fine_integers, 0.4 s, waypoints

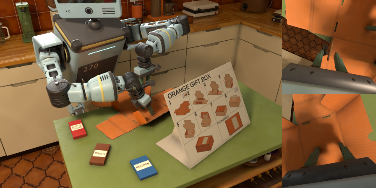R 525 13 18, 0 43 -90, 100 1 0, 64. L 379 120 51, 0 0 -100, 5 -100 0, 34. Base. Camera 1363 -688 762, -67 53 -51, 63 77 -2
52516,1260,1765,-19697,-19808,-4452,6375,37890,11984,5120,31391,728,0,3430,0,0,0

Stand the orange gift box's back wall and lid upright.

52661,1168,-16,-19926,-19708,-4270,6396,38078,11987,5062,31389,728,-39,2033,-8,18,0
